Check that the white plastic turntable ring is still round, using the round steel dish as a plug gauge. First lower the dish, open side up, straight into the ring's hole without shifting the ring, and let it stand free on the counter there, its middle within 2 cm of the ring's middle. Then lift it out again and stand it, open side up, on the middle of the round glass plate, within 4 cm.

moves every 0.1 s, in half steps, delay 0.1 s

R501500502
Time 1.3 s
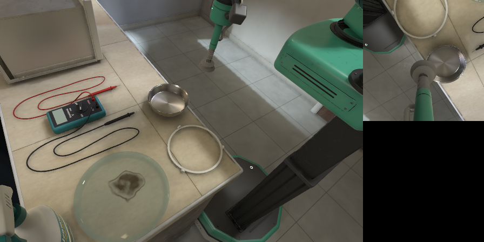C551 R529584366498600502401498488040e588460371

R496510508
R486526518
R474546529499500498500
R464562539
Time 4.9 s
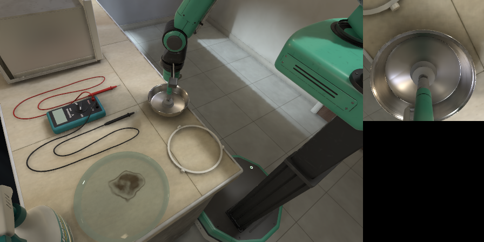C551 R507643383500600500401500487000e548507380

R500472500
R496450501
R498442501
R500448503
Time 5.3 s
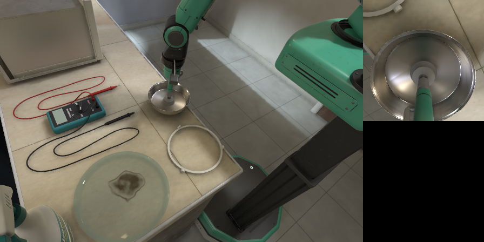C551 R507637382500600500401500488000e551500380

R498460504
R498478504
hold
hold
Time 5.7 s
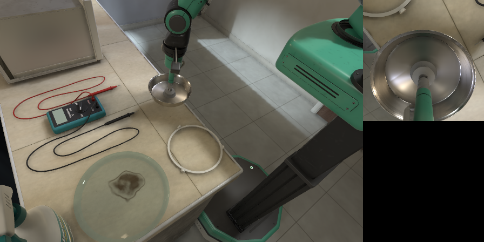C551 R507630382500600500401500487000e552496380

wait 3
R497500502
hold
R497500502
hold
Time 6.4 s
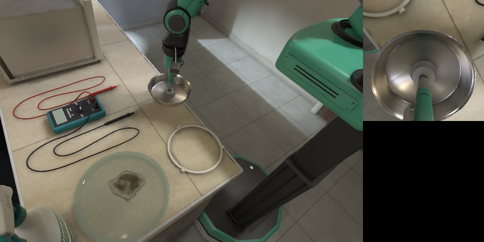C551 R507630382500600500401500487000e552497380

hold
R510498480
R523498456
R537498431
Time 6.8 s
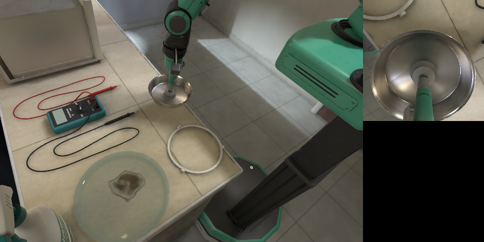C551 R509630378500600500401500488000e553495377

R544500418
R547500409
R549500408
R549498408
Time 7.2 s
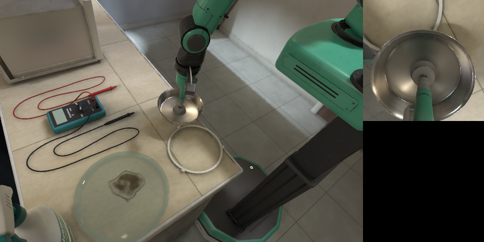C551 R519630359499600501401499487000e556492365

R549502408
R545510413497500500500
R540522426
R528540453
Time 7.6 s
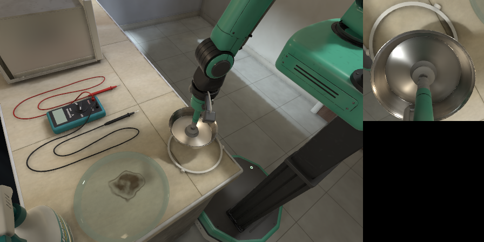C551 R528633341499600501401499488000e560492353

R512550476
R503546493
R500534500
R498522501
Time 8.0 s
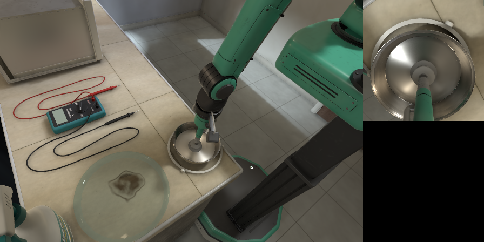C551 R530642338500600500401500488000e557500350

R500514503
R500512503
hold
R500512503
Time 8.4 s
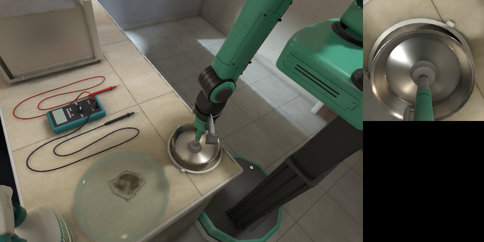C551 R530643338500600500401500488000e557501350

hold
R500514503500500500530
hold
hold
hold
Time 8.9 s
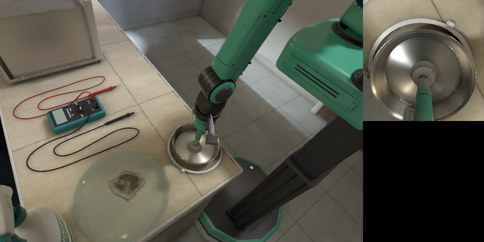C551 R530644338500600500401500488040e557501350

R501500502
R505482504
R506466505
R510452507
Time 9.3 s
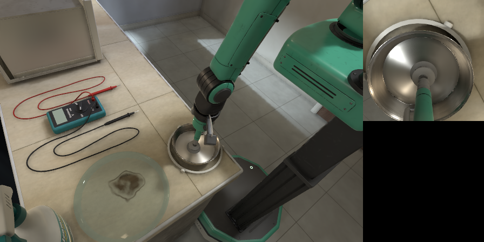C551 R530642338500600500401500488040e557500350

R513444508
R522450514
R530460518
R530470518
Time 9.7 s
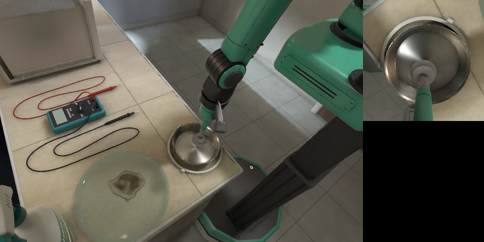C551 R534631340499600500401499488040e563489352

R525480514
R514490509
hold
hold
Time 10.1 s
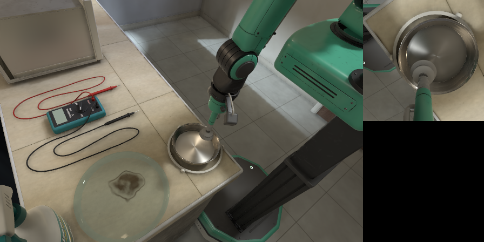C551 R537629342499600500401499488040e565486354

hold
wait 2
R504498502
hold
R503498500
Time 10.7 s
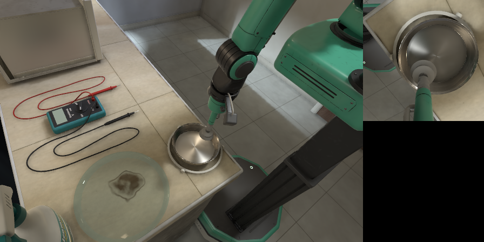C551 R537629342500600500401500488040e565486353

hold
hold
R501518502
R502538503
R502550503
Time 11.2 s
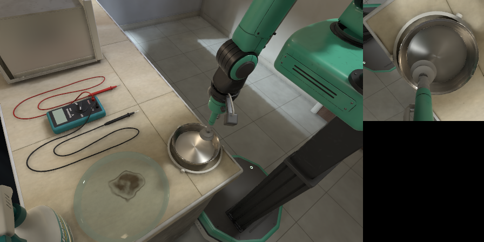C551 R538631342500600500401500488040e563489353

R501550502
R501542502
R501532502498500501460
R501522502
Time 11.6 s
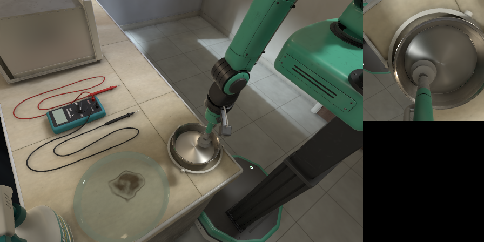C551 R537640342500600500401500488040e560495351

R501514502
R501508502
R501502502
R501490502
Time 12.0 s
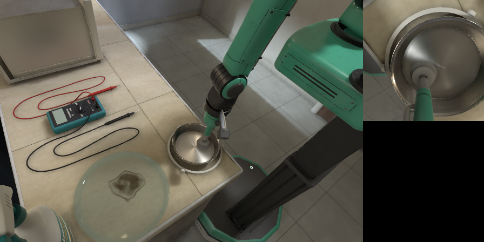C551 R537643342499600500401499488000e559498351

R501472502
R497452500
R498440501
R500446503
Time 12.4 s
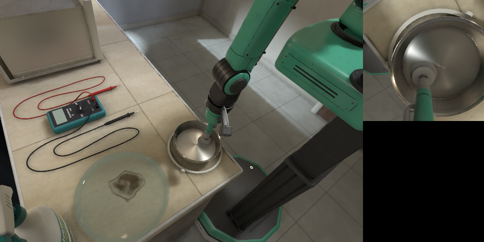C551 R538637342500600500401500488000e562491352

R500458503
R500478503
hold
hold
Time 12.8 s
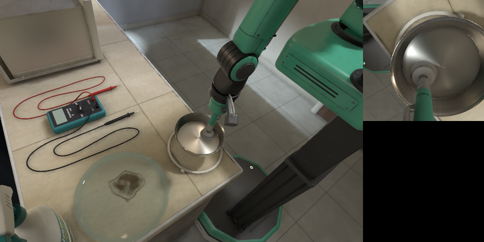C551 R538629342500600500401500488000e564487353

hold
hold
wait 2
R497498502
hold
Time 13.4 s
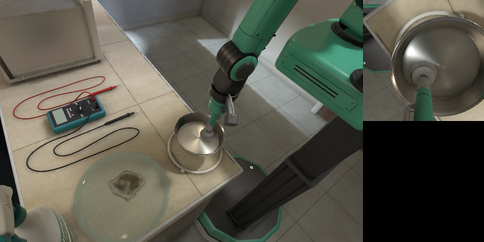C551 R538630342500600500401500488000e564487353

hold
hold
R481500487
R459500471
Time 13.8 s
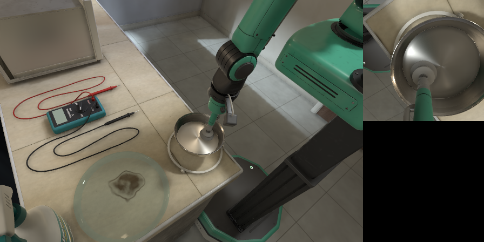C551 R536630341500600500401500488000e564487353

R437498454
R424498444
R417498437500500503500
R416498435498500504500
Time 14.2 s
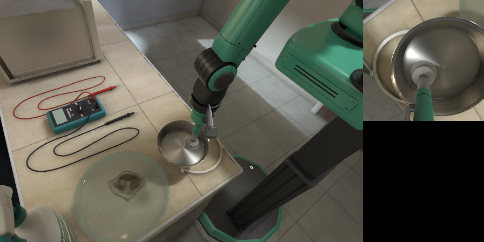C551 R522630329500600500401500488000e560494348

R416496435
R414496436
R414498436
R415502438498500504500
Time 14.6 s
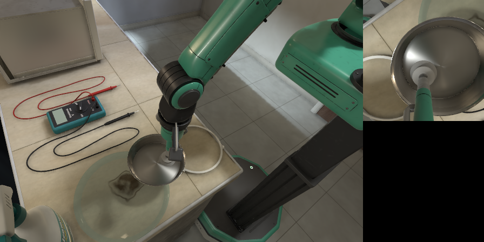C551 R504630316499600500401499488000e555506342

R418508438
R426516445
R447532462
R468544479
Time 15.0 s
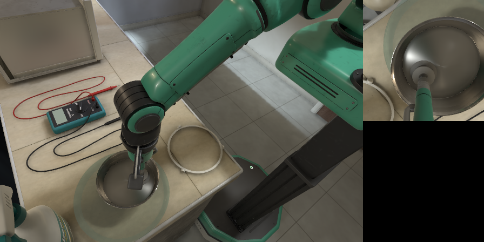C551 R490634304499600500401499488000e551525338

R484542492
R492532496498500501500
R497522500
R498516501
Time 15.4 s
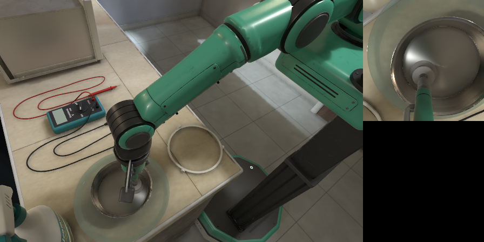C551 R488641303498600499401498488000e551536338

hold
hold
R496510501500500500530
hold
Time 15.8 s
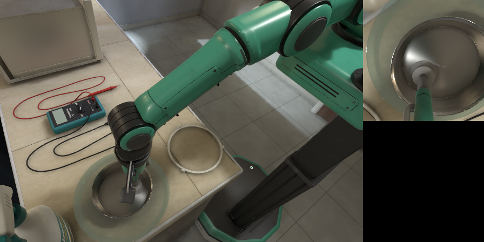C551 R488641303498600499401498488000e551536338

hold
hold
R501502502
R506480505
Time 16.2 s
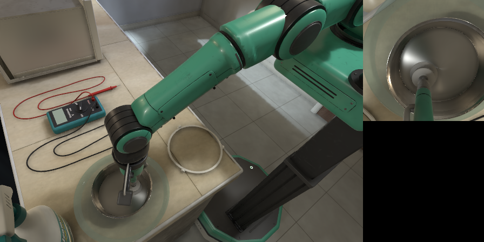C551 R487643302498600499401498488040e551537338

R510460507
R510446507496500508500
R509440506492500513500
R516434508489500518500
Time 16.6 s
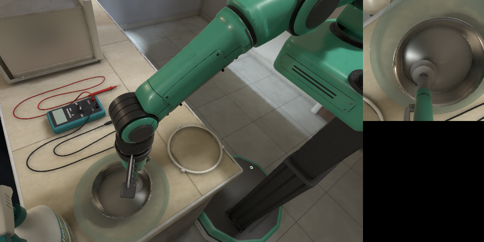C551 R488633303493600496401492488040e552520338

R522432514486500522500
R527428517486500525500
R535428521486500528500
R541432522484500532500
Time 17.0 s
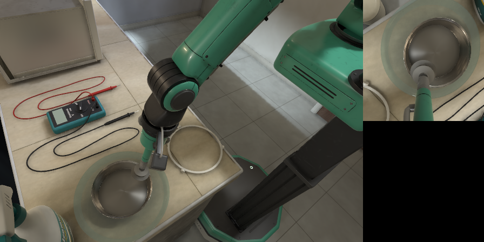C551 R494619306475596486404473490040e560496343

R542440524484500532500
R539450523484500529500
R530460518486500525500
R522472514490500520500
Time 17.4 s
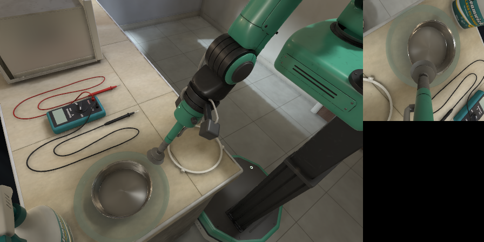C551 R502608311455586475412452494040e571482349

R510486507494500512500
hold
hold
R501498502
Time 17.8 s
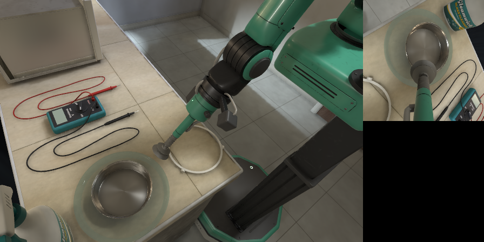C551 R503607311450583473415448495040e573481350

hold
hold
hold
hold
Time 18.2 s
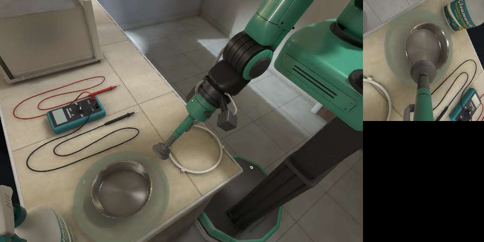C551 R503606311451583473415448495040e573481350

hold
hold
hold
hold
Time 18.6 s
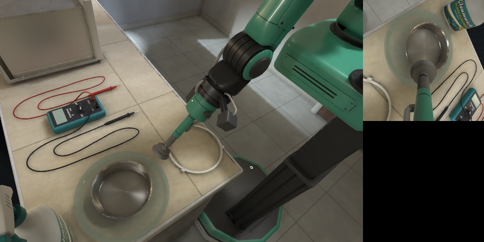C551 R503606311451583473415448495040e573481350

done
